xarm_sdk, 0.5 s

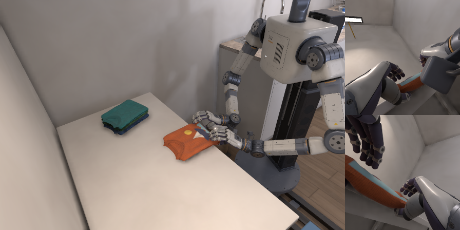R 544 20 795, 93 -5 -36, 36 -2 93, 46, tips 15 16 124, 21 78 126, 4 75 125, -13 76 122, -28 77 109. L 496 146 792, 84 -40 -36, -33 15 -93, 45, tips 15 -17 124, 21 -77 126, 4 -77 125, -12 -77 122, -28 -78 109. Base. Camera 829 910 1567, -14 -79 -59, -97 23 -8
right.set_servo_cartesian([544.0, 19.9, 794.6, 111.1, -0.1, 87.0])
right.set_gripper_position(406)
right.move_thumb(15.0, 15.9, 124.3)
right.move_index(20.8, 78.1, 125.9)
right.move_middle(4.3, 75.4, 125.5)
right.move_ring(-12.8, 76.2, 121.8)
right.move_little(-27.8, 77.1, 109.4)
left.set_servo_cartesian([496.4, 145.6, 792.3, -111.2, -0.4, -115.1])
left.set_gripper_position(397)
left.move_thumb(14.9, -17.1, 124.3)
left.move_index(20.8, -76.8, 125.6)
left.move_middle(4.0, -77.2, 125.1)
left.move_ring(-12.3, -77.3, 121.6)
left.move_little(-27.9, -77.8, 109.1)
base.move(0.0, 0.0, 0.0)

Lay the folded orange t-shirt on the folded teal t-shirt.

right.set_servo_cartesian([542.2, 20.1, 798.1, 111.2, -0.1, 87.0])
right.set_gripper_position(263)
right.move_thumb(15.0, 23.2, 124.4)
right.move_index(20.8, 67.1, 125.9)
right.move_middle(4.3, 67.7, 125.5)
right.move_ring(-12.7, 68.1, 121.8)
right.move_little(-27.8, 70.4, 109.3)
left.set_servo_cartesian([494.6, 146.5, 795.8, -111.2, -0.4, -115.1])
left.set_gripper_position(256)
left.move_thumb(15.0, -24.4, 124.3)
left.move_index(20.8, -67.5, 125.6)
left.move_middle(4.1, -67.5, 125.1)
left.move_ring(-12.3, -67.6, 121.6)
left.move_little(-27.7, -69.9, 109.1)
base.move(0.0, 0.1, 0.0)
